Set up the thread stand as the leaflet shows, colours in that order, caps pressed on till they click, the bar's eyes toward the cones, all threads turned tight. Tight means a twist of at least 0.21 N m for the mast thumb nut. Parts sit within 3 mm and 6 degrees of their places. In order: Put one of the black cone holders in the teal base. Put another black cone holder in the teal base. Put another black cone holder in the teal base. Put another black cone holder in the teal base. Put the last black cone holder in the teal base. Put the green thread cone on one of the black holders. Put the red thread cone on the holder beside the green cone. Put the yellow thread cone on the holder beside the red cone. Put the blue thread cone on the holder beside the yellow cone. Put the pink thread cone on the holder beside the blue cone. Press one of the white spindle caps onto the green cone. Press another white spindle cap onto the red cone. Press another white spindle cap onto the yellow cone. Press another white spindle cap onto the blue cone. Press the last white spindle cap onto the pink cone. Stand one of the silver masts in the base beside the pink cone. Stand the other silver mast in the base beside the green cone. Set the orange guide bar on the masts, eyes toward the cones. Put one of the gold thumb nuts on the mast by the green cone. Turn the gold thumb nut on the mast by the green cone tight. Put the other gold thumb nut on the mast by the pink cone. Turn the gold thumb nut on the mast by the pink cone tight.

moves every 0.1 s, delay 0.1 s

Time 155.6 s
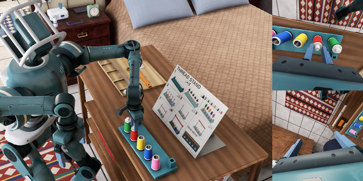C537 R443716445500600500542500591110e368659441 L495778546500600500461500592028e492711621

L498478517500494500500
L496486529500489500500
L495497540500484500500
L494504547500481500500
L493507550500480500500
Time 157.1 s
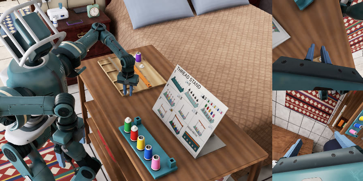C537 R443716445500600500542500591110e368659441 L486781618499600499402500520022e435714676

L493508551501481500500
L493508550500481500500
L494507543500483500500
L495506534501486500500e477501501
L497507522501490500500e488502500
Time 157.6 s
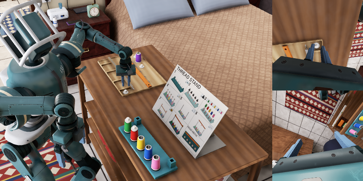C537 R443716445500600500542500591110e368659441 L482785646500600500401499483022e416713678

L499509511500494500500e495502500
L500507504500497500500
hold
hold
hold
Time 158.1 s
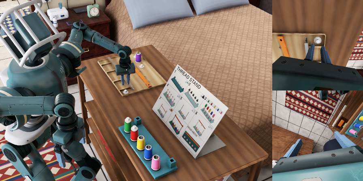C537 R443716445500600500542500591110e368659441 L482788649500600500403500477022e415714678

hold
L500509499500499500500
L499519498
L500525499
L500527500
L500523500
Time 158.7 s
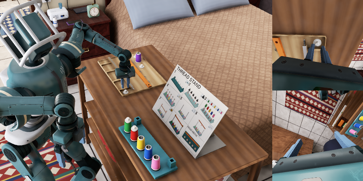C537 R443716445500600500542500591110e368659441 L482796648499600500403499476022e419714678

L500516500
L499508500
hold
hold
L500499500501500500478
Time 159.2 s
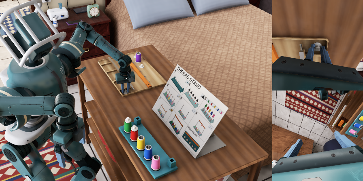C537 R443716445500600500542500591110e368659441 L482802648500600499403500476022e421713678

hold
hold
hold
hold
hold
L501492499e495504500
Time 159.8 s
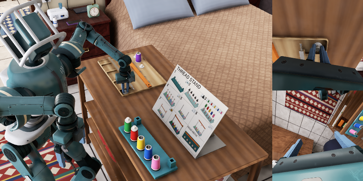C537 R443716445500600500542500591110e368659441 L482802648500600500403500476015e421713678

L501482497
L502472490499501500500
L504467481500503500500
L507472467500506500500
L509482455500509500500
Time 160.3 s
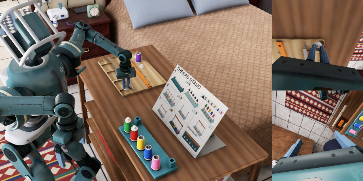C537 R443716445500600500542500591110e368659441 L484788639500600500402500481015e422714678

L510488449500510500500
L510491447500510500500
L510492447500510500500
L510492446500510501500
L510492446499510500500
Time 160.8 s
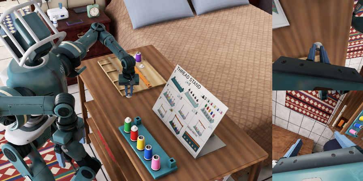C537 R443716445500600500542500591110e368659441 L489782610500600501400500500015e448713672

L510492447499510500500
L510492447499510500500
Re500501500 L511491446500510500500e547493461
L511491446500510500500e544491457
L511491447500510500500e538493457
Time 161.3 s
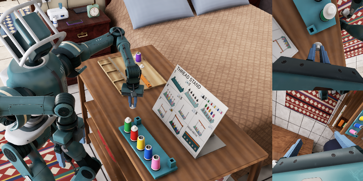C537 R443716445500600500542500591110e368659441 L495778581499600501402499520015e475710652

L510492447499510500500e533494453
L509492447499510500500
L510491447500510500500
L510491446500510500500
L510492447499509500500
